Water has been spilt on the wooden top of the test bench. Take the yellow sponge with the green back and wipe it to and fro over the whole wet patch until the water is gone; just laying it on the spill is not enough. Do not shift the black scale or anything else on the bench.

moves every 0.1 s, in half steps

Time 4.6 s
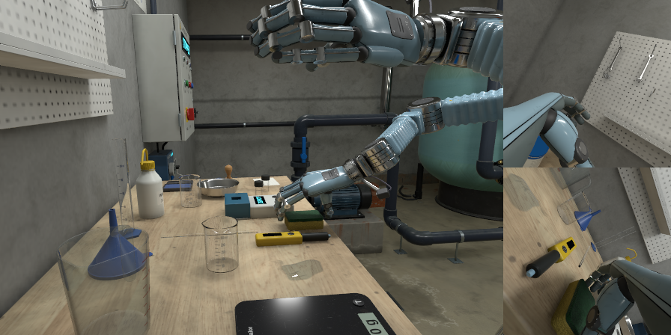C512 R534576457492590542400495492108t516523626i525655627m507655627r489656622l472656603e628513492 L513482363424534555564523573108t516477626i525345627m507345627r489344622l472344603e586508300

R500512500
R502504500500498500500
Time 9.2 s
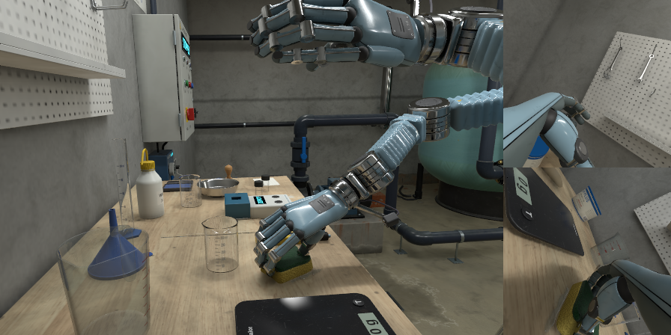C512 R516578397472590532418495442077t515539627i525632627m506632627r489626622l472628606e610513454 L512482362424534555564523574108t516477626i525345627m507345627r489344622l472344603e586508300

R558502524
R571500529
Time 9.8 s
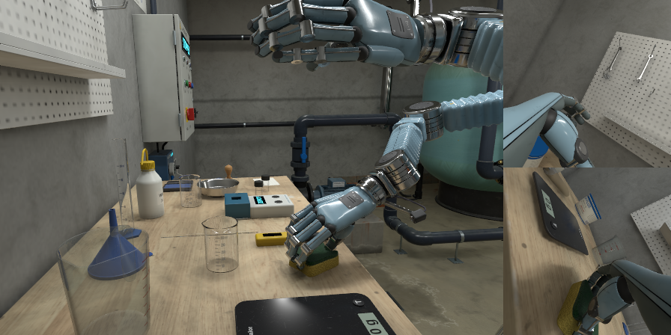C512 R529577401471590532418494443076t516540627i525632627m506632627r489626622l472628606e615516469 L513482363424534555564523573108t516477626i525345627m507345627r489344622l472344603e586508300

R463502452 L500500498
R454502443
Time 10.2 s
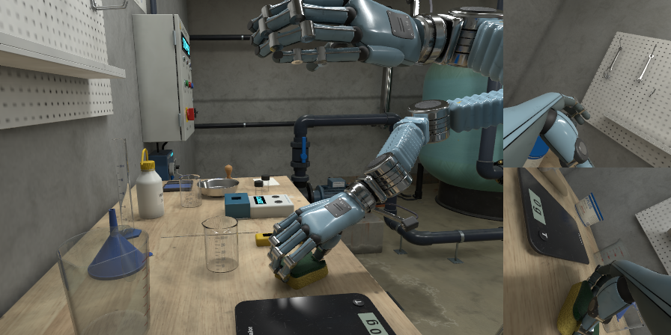C512 R520578390472590532418495443075t516540627i525632627m506632627r489626622l472628606e610515454 L513482363424534555564523574108t516477626i525345627m507345627r489344622l472344603e586508300

R497500486
R529502515
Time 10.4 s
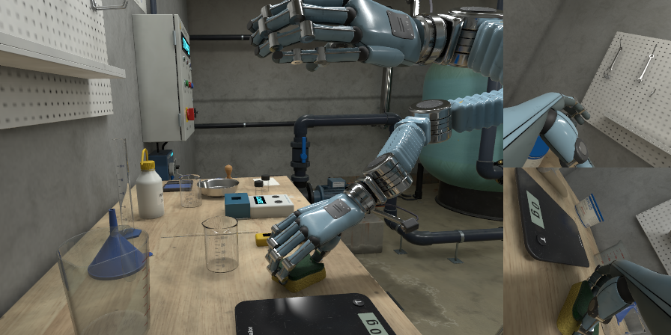C512 R521577389471590532418495442075t516540627i525632627m506632627r489626622l472628606e610515452 L512482362424534555564523574108t516477626i525345627m507345627r489344622l472344603e586508300

R551502535
R560502544
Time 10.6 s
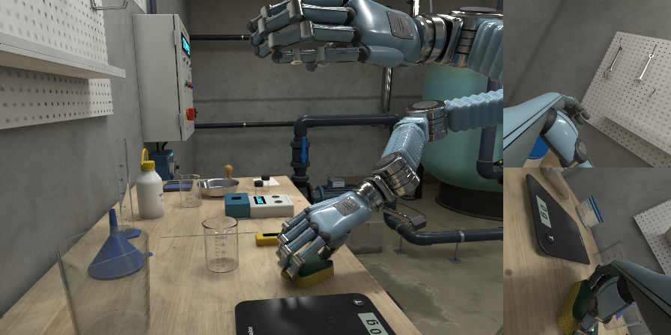C512 R527577393471590532419494442075t516540627i525632627m506632627r489626622l472628606e611515459 L513482363424534555564523573108t516477626i525345627m507345627r489344622l472344603e586508300

R558502542e521508567
R547504535
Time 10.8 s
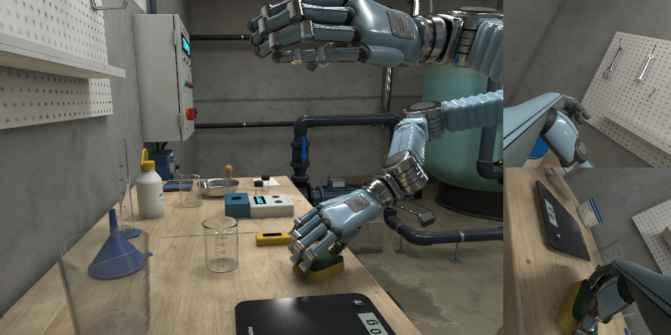C512 R532577397471590532419494442075t516540627i525633627m506632627r489626622l472628606e613516466 L513482363424534555564523573108t516477626i525345627m507345627r489344622l472344603e586508300

R528504523
hold
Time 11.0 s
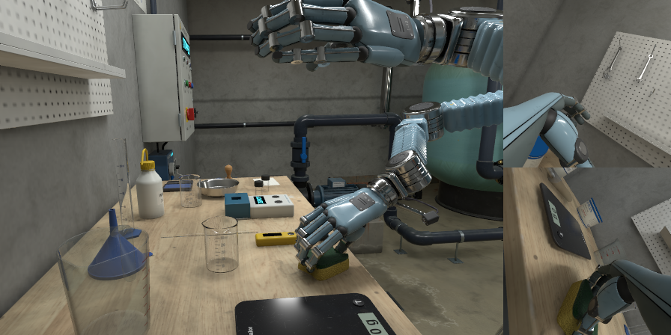C512 R534577399471590532419494442075t516540627i525633627m506632627r489626622l472628606e615516469 L513482363424534555564523573108t516477626i525345627m507345627r489344622l472344603e586508300

hold
hold
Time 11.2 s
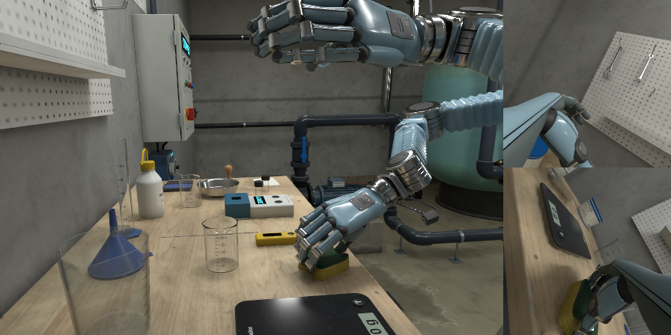C512 R534578399471590532418494442076t516540627i525633627m506633627r489626622l472628606e615516470 L513482363424534555564523573108t516477626i525345627m507345627r489344622l472344603e586508300

R503476508
R503448514
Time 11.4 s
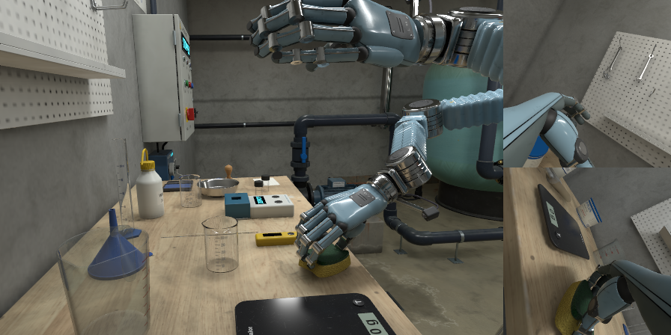C512 R535574400471590532418494443075t516540627i525633627m506632627r489626622l472628606e615514470 L512482363424534555564523573108t516477626i525345627m507345627r489344622l472344603e586508300

R500440536500506500500
R498446558500514500500
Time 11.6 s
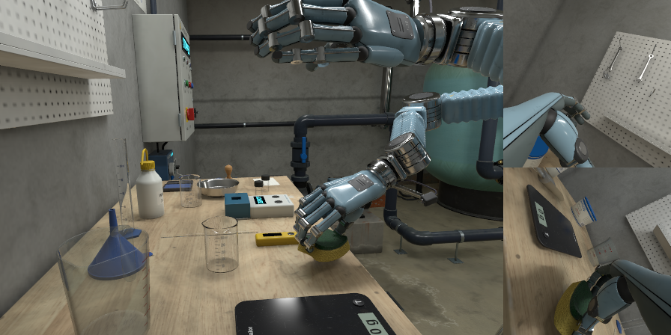C512 R535568405472590533417494445075t516540627i525633627m506632627r489626622l472628606e615509473 L513482363424534555564523573108t516477626i525345627m507345627r489344622l472344603e586508300

R498466580500522498500
R496484594500528498500
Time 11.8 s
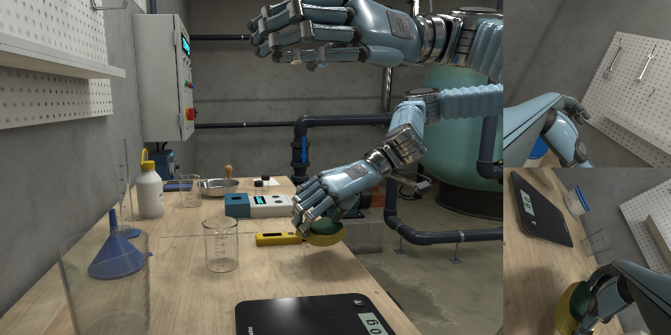C512 R534565414476590535412495453075t516540627i525632627m506632627r489626622l472628606e617506478 L513482363424534555564523573108t516477626i525345627m507345627r489344622l472344603e586508300

R496496602500530500500
R497500604500530500500
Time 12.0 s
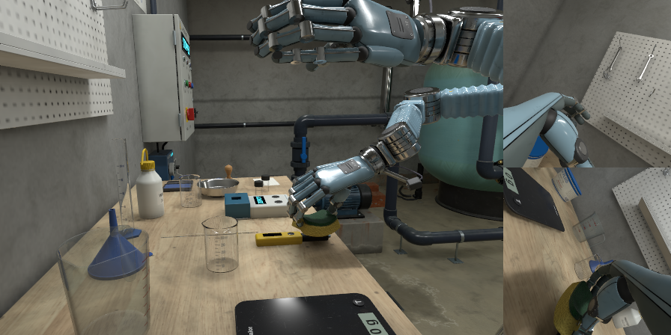C512 R534565426480591537407494464075t516540627i525632627m506632627r489626622l472628606e620506482 L513482363424534555564523573108t516477626i525345627m507345627r489344622l472344603e586508300

R497500606502528500500e526504539
R497500604502528500500
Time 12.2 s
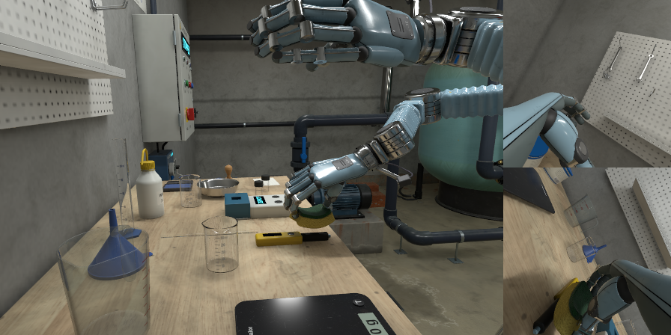C512 R534565437484590540404494473075t516540627i525632627m506632627r489626622l472628606e623506487 L513482363424534555564523573108t516477626i525345627m507345627r489344622l472344603e586508300

R498506594500532500500
R498514582500532500500
